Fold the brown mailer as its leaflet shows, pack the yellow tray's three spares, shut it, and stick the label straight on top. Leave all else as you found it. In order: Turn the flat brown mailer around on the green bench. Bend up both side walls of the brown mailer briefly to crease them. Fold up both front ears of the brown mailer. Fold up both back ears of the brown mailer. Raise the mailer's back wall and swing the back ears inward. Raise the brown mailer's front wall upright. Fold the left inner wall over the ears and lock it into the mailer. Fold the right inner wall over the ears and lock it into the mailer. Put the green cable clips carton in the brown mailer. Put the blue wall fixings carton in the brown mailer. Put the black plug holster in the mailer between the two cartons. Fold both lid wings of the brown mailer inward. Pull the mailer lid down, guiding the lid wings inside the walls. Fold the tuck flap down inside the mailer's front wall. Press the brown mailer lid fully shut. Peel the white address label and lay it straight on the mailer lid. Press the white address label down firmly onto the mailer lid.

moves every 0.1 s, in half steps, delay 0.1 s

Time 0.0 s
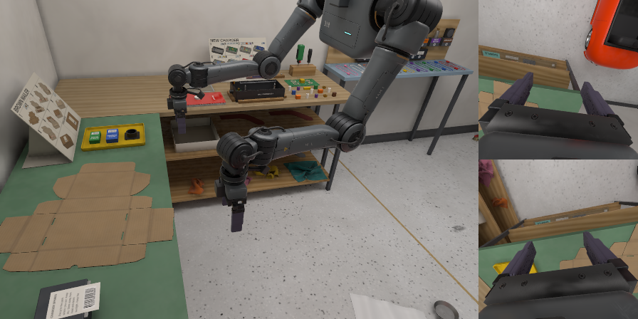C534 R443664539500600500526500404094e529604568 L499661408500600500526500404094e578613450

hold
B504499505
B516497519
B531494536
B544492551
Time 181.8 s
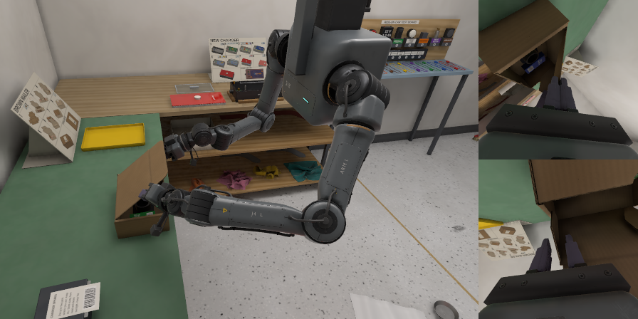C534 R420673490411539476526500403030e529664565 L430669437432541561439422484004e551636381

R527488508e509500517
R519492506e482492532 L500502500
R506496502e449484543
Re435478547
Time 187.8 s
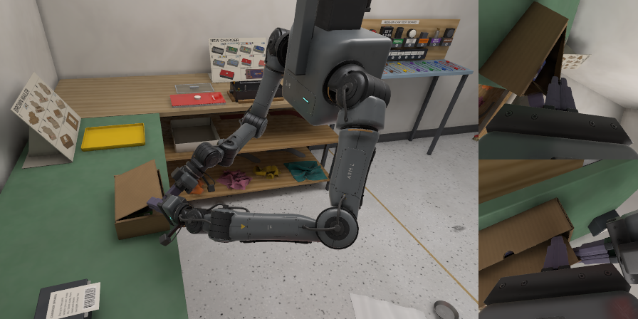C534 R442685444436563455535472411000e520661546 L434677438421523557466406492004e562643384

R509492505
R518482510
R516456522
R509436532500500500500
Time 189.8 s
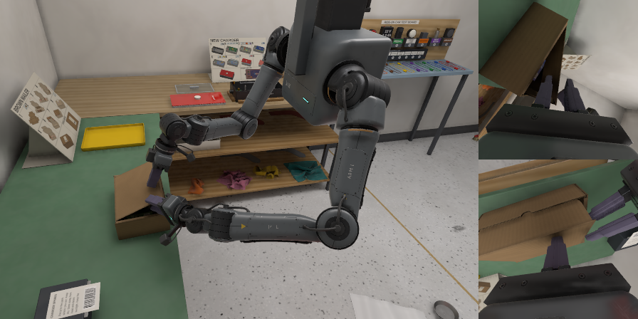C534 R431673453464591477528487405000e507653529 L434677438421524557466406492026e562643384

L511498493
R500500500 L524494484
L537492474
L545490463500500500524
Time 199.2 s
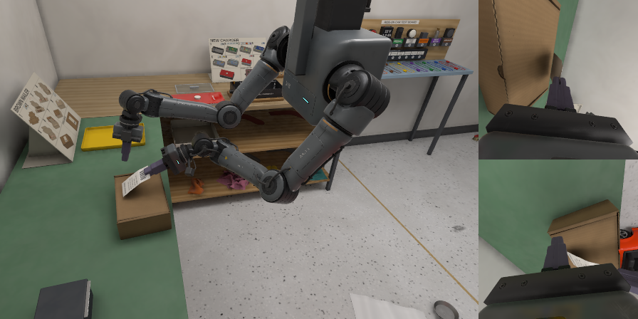C534 R399673489481596477597521508000e491642528 L424674468413538469464407487000e534652432

R506508475 L513536506
R511516451 L511534504
R517520432 L511532504
R521524419 L508528502
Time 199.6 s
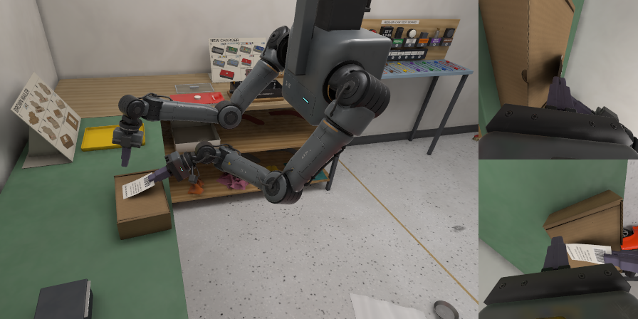C534 R402676479481596477598521508000e492642527 L426682469413538469464407487000e537654433

R520524414502500501500 L506522502
R519526418
R517526430500500500500
R513532458 L500500500
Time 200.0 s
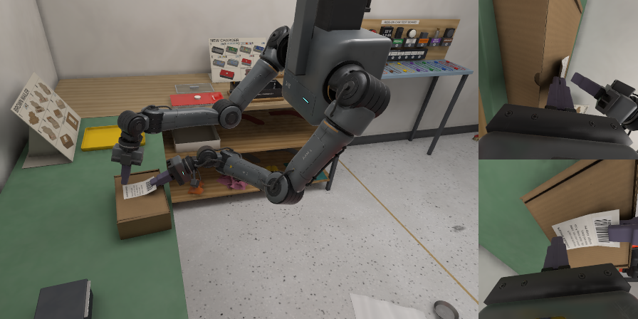C534 R406682461481596479598521508000e490638523 L427684469413538469464407487000e538655434

R505534485
R502528501
R503518503 L500500500500500500512
R503512503
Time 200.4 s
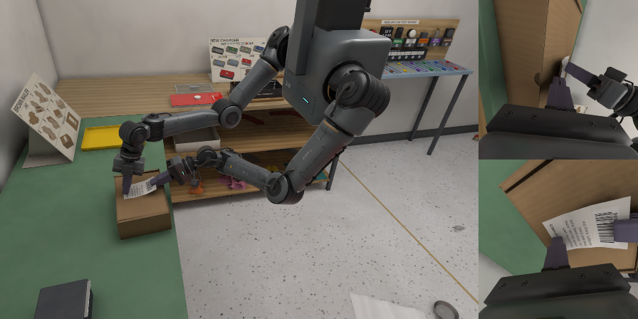C534 R407687459481596478597521508000e490638523 L427684469413538469464407487000e538655434

hold
hold
hold
R504512501
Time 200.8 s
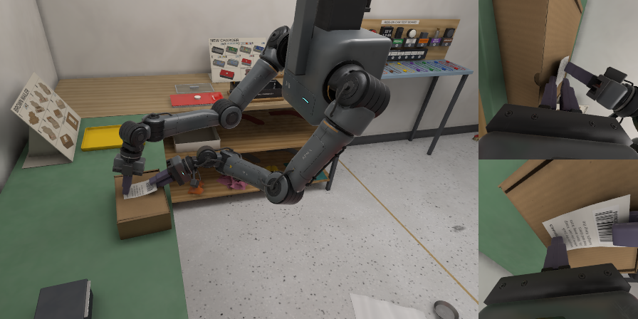C534 R407687459481596478597521508000e491639523 L427685469413538469464407487012e538655434

hold
hold
hold
hold
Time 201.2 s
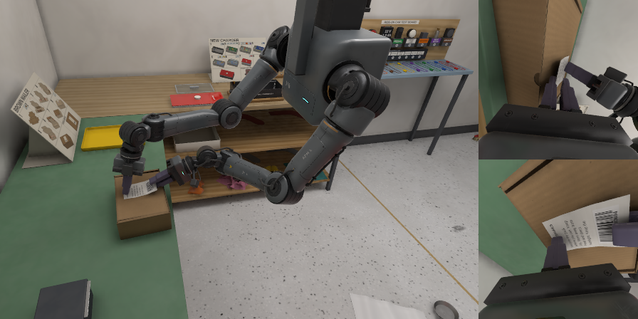C534 R407687459481596478597521508000e491639523 L427684469413538469464407487012e538655434

L504500501
hold
L504502501
hold
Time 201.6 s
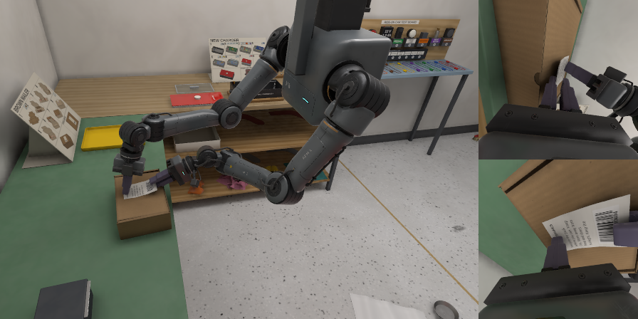C534 R407687459481596478597521508000e491639523 L427684469413538469464407487012e538655434

hold
L515494505
L531488509500500500540
L546482506500500500540
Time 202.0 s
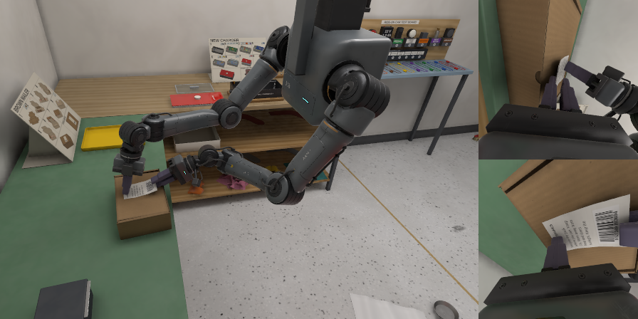C534 R407687459481596478597521508000e491639523 L430683470413538469464407487012e539655434

R504510501 L553474491500500500540
R502500501 L558470461500500500540e542516465
R500488500 L556466433500500500530e571524459
R511482504 L556462419e587526462
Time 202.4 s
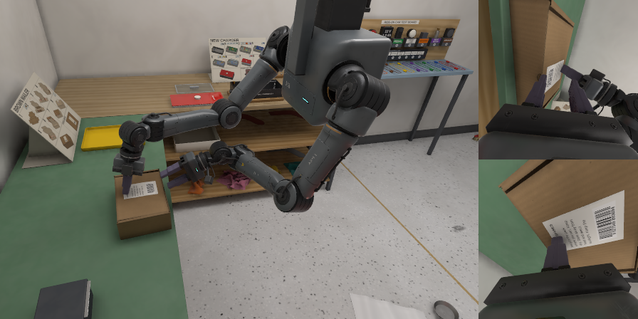C534 R407686459481596478598521508000e490638523 L442677463413538470464408487052e549659426

R525482508 L555460416e593522468
R538496514 L554462420e594516474
R541508515 L551466423499498502500e574504464
R528516511 L538474443
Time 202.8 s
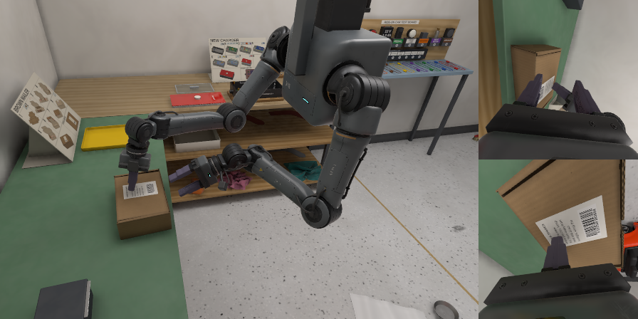C534 R414685462481596478598521508000e497645524 L455668445413538470464408487060e568662418

R510516503 L522482463
R501516502 L507490483
R505516506 L501498496
R507512504
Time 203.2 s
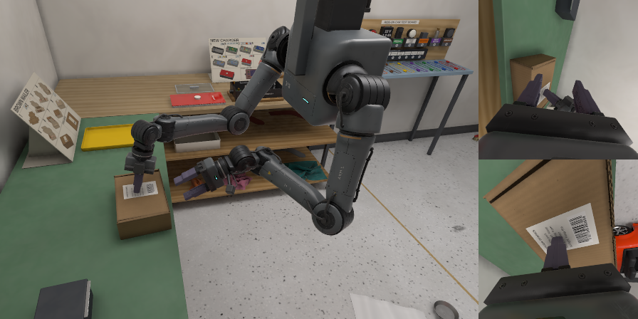C534 R416687462481596478597521508000e499646525 L457666440413537469465407487060e571661414

R505510504
R503500503
R502490501
R511484504
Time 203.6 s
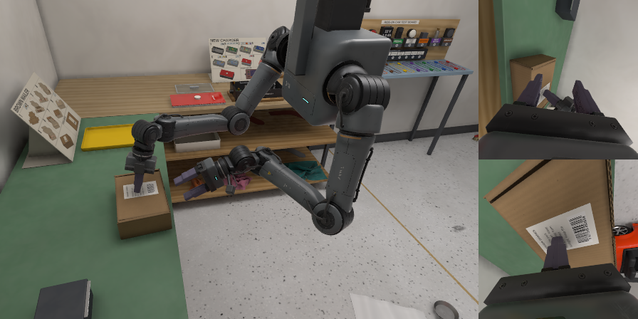C534 R416687462481596478598521508000e499646525 L458666440413537469465407487060e571662414

R523482507
R538496514
R541506515
R528514511
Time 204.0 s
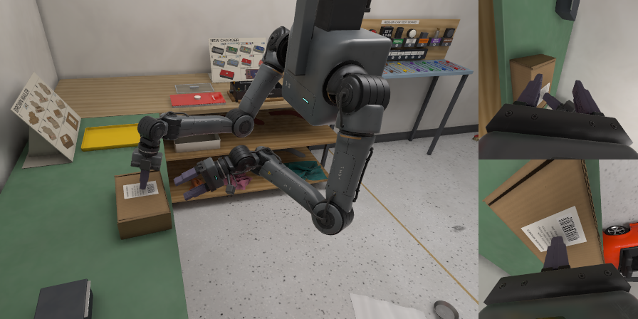C534 R423685465481596478597521508000e505651526 L458666440413537469465407487060e571662414

R511518504
R503516503
R505516504
hold
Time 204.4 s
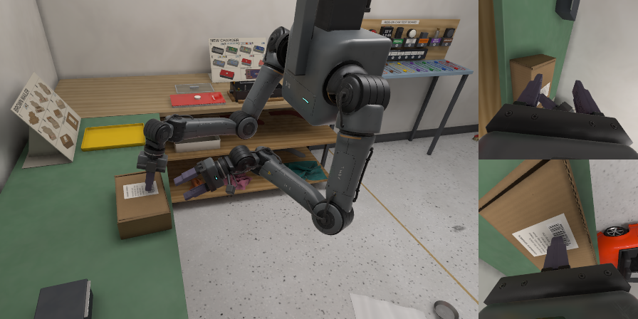C534 R425688465481596478597521508000e507652528 L457666440413537469465407487060e571661414

R505512504
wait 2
R505500504
R502486507501500498540
R490470518501500498540 L502500501
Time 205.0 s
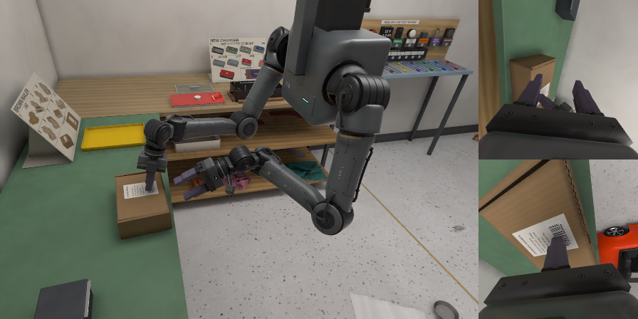C534 R425687466481596478597521508000e508652527 L457666440413537469465407487060e571662414

R476460530500500500540
R462464549500500500540
R453472565500500500540
R447474572500500500528
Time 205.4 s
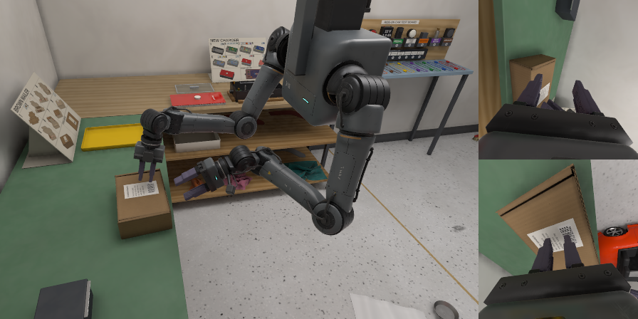C534 R419680474482596478598521508039e505650526 L458666440413537469465407487060e571661414

R447474572
R450474568
R456478562
R468484544
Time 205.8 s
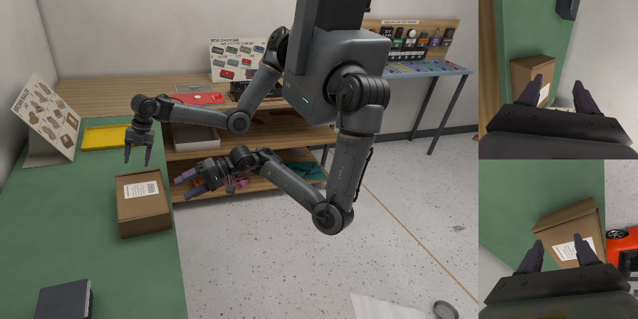C534 R408674490482596478598521508060e498647527 L458666440413537469465407487060e571661414

R479490527
R490496512
hold
hold
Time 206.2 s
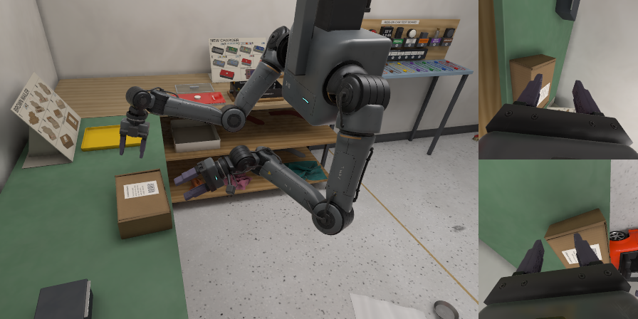C534 R404672495482596478598521508060e496645528 L458666440413537469465407487060e571661414

hold
hold
hold
hold
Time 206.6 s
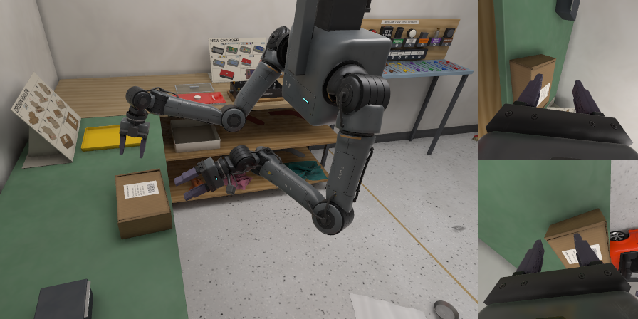C534 R404672495481596478598521508060e496646528 L458666440413537469465407487060e571661414

hold
hold
hold
hold
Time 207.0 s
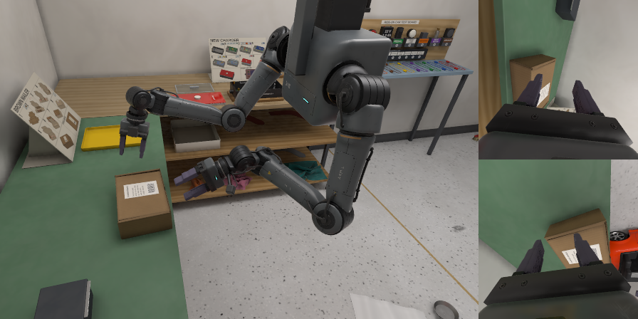C534 R404672495481596478598521508060e496646528 L458666440413537469465407487060e571661414

done
